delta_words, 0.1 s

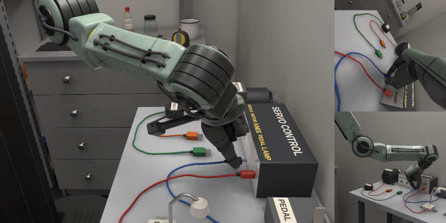R 113 381 505, 36 93 -3, 8 0 100, 1, tips 19 41 149, 21 70 151, 9 53 77, -13 51 68. Base. Camera 430, -2 48 88, 100 5 0

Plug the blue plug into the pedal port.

R right 6 cw 1 close 1t501509497i501492498r500500500
